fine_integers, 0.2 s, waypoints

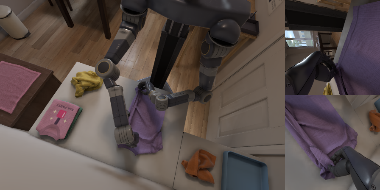R 590 -35 821, 18 -46 -87, -32 80 -50, 2, tips 17 40 123, 21 58 125, 4 57 124, -12 53 122, -27 55 109. L 272 -68 816, 7 -70 -71, 100 10 0, 1, tips 16 -40 123, 21 -56 125, 4 -56 124, -12 -52 121, -28 -55 109. Base. Camera 657 34 1615, -41 -9 -91, -37 92 7
59000,-3532,82114,-5587,28925,-7726,245,1738,3989,12318,2142,5760,12513,386,5708,12446,-1204,5301,12168,-2739,5491,10879,27168,-6800,81554,16611,18339,-6914,110,1555,-4013,12295,2100,-5603,12498,430,-5644,12426,-1204,-5238,12126,-2765,-5459,10895,0,0,0

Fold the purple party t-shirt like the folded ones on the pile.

58909,-3401,82033,-5593,28919,-7729,0,1636,4589,12074,2084,5214,12334,397,5534,12366,-1205,5293,12168,-2744,5484,10880,27163,-6779,81442,16606,18306,-6896,23,1592,-4727,12075,2052,-5228,12292,440,-5508,12355,-1206,-5276,12128,-2765,-5515,10897,5,-4,5
